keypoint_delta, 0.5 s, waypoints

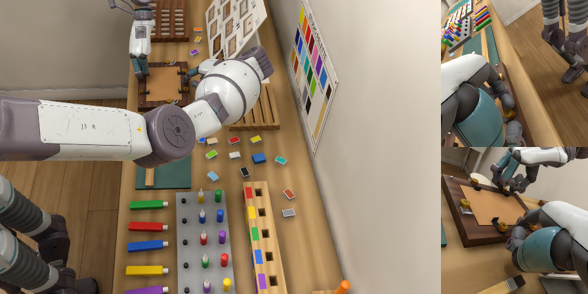R -9 976 1051, -17 98 14, -75 -22 63, 0, tips 44 96 117, 40 137 149, 7 50 80. L -226 963 1130, 0 100 -1, -10 1 100, 11, tips 24 -37 133, 26 -83 136, 9 -54 93. Base. Camera 988, 3 76 64, 100 -4 0

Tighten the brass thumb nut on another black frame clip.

R495517503517503488517506488t501500500i498475506m500500500 L502503480500500495499500504t500500500i501504499m500500500
